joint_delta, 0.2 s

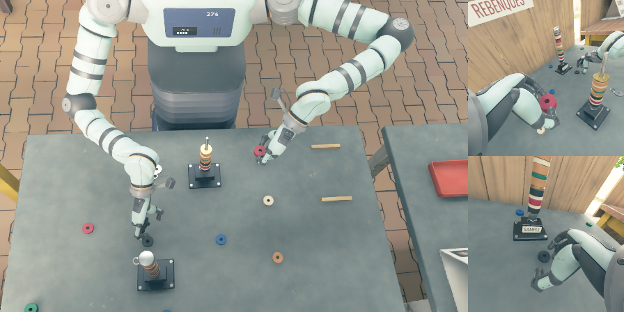R joints 40 30 -32 96 33 -88 118, 599 -148 43, 28 38 -88, 80 -61 0, 28, tips 13 11 91, 13 67 91, 5 37 62. L joints 78 84 -69 127 89 -44 74, 459 142 218, -14 -45 -88, -96 29 0, 17, tips 14 -19 91, 14 -58 92, 5 -38 53. Torso joints 214. Base. Camera 899 -54 1142, -42 13 -90, 9 99 10

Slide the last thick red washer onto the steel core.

R503489503485486491519501t500500500i500500500m500500500 L576442505489565444512485t500496498i501507497m500500500 T498 B500500500
